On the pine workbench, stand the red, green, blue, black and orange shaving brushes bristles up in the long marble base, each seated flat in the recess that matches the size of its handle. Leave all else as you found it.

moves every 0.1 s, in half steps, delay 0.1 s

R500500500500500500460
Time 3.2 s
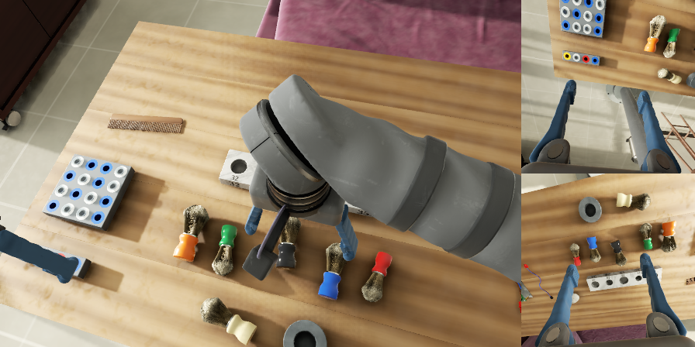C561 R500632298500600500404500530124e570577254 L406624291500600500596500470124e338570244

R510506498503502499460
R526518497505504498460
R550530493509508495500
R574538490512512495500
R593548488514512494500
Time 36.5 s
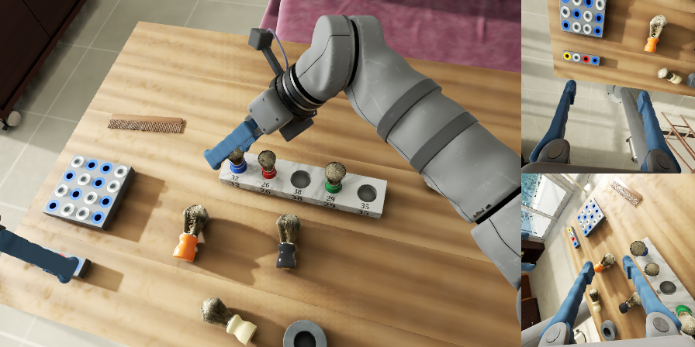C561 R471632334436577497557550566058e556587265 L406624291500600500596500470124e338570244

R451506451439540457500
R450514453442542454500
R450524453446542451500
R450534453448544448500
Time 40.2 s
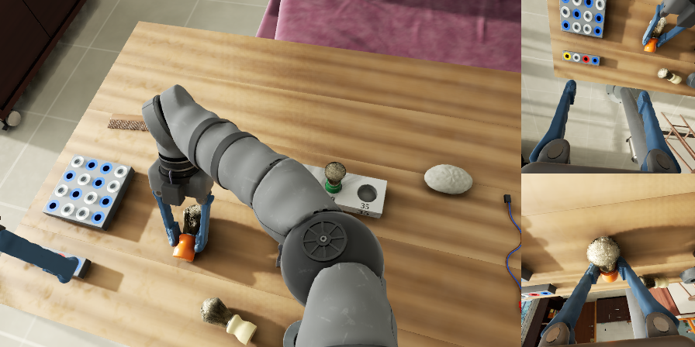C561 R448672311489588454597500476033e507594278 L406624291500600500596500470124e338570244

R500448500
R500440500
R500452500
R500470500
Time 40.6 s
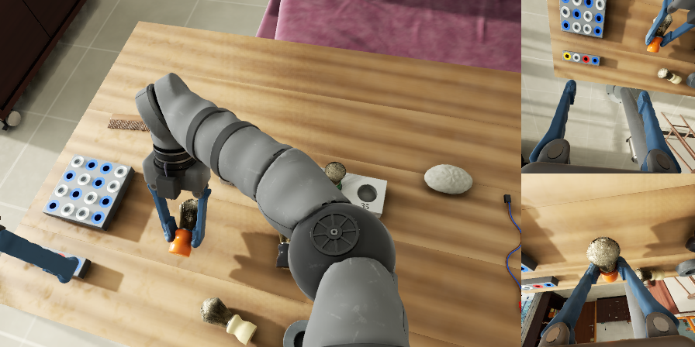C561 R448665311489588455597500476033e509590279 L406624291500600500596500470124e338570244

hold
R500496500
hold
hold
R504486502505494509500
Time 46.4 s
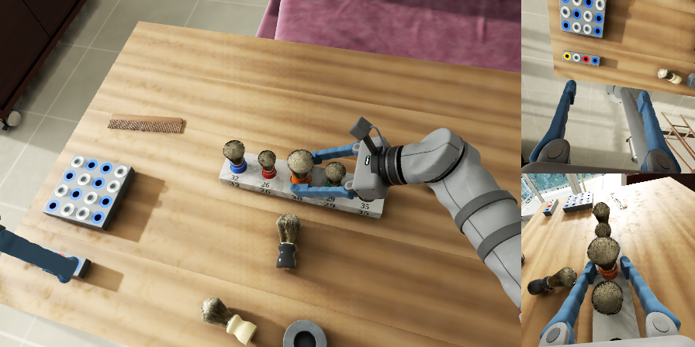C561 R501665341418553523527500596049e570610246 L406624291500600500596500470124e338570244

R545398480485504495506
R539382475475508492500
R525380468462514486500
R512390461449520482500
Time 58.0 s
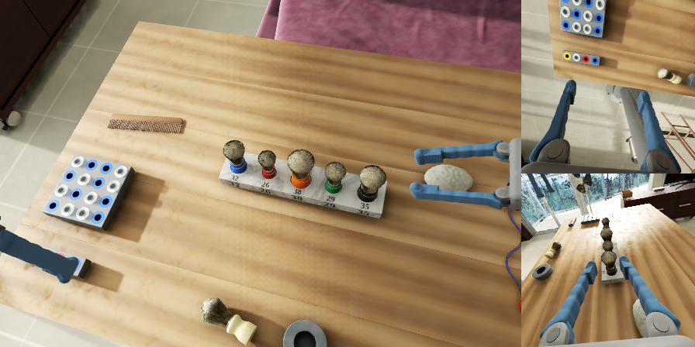C561 R548643327411538526528500596046e584598232 L406624291500600500596500470124e338570244

hold
hold
hold
hold
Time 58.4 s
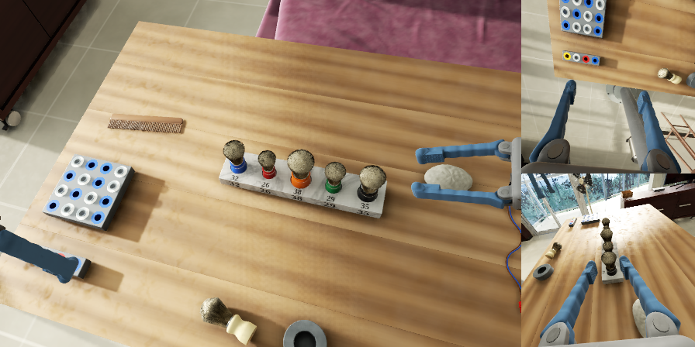C561 R548643327411538526528500596046e584598232 L406624291500600500596500470124e338570244

hold
hold
hold
hold
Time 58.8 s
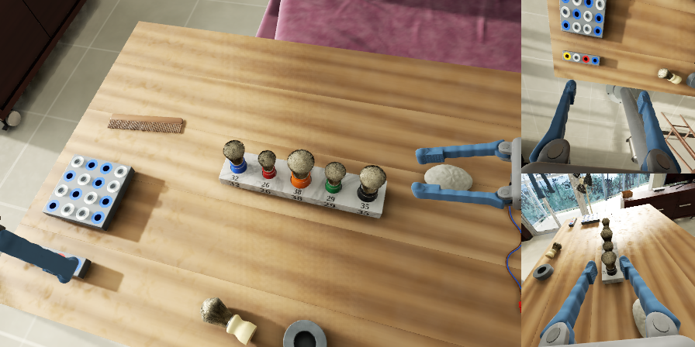C561 R548643327411538526528500596046e584598232 L406624291500600500596500470124e338570244

done
